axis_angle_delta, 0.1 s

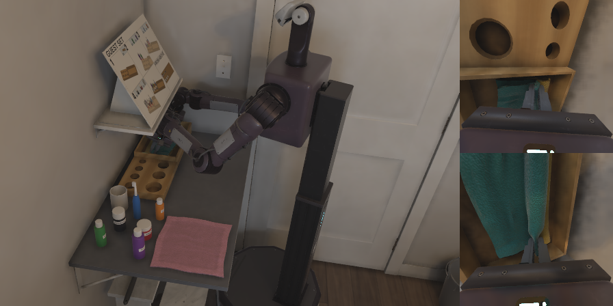R 687 -134 49, 42 2 -91, 86 33 40, 7. L 621 69 47, 41 1 -91, 86 32 39, 7. Base. Camera -297 1380 1160, 31 -76 -57, -90 -43 7

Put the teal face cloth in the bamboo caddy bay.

right position: 0.2 0.1 -0.1; rotation: -0.46 0.66 -0.60 0.8; gripper: 0.4
left position: 0.2 0.1 -0.1; rotation: -0.31 0.94 -0.13 0.2; gripper: 0.5
base: 0.0 0.0 0.0
